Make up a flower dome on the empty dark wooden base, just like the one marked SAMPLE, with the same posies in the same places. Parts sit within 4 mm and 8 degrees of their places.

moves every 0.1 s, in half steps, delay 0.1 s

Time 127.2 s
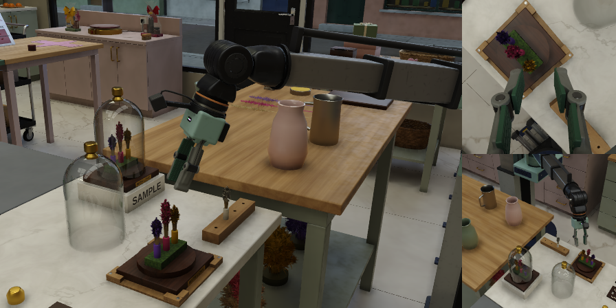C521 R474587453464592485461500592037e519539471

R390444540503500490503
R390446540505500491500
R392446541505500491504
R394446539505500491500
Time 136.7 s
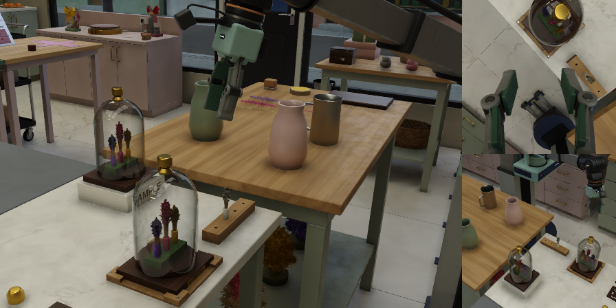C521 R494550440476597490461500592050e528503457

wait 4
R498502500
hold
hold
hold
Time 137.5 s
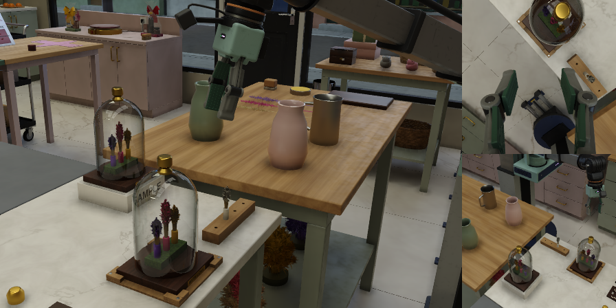C521 R494550440476597490461500592050e528503457

hold
hold
hold
hold
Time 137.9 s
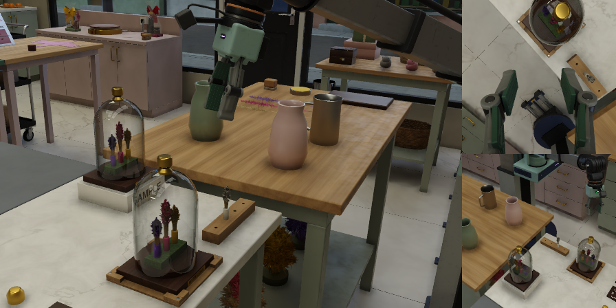C521 R494550440476597490461500592050e528503457

hold
hold
hold
hold
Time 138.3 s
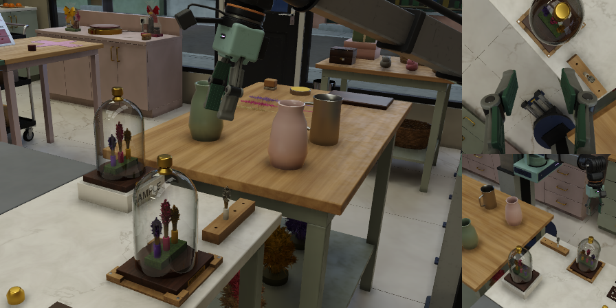C521 R494550440476597490461500592050e528503457

done
